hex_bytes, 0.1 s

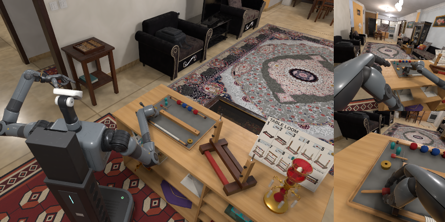R -112 1202 1289, -39 89 23, 70 12 70, 5, tips 17 32 123, 25 63 125, 6 45 64, -13 42 57. L -649 863 1197, 67 66 -34, -57 18 -80, 71, tips 17 13 122, 29 -104 124, 6 -44 76, -13 -40 70. Base. Camera 1223, 1 66 75, 100 -2 0

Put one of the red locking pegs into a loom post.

81F7F47B9800800800FFF800800800800800800800800800800800800800800800800800800469800800800800800800800800800800800800800800800
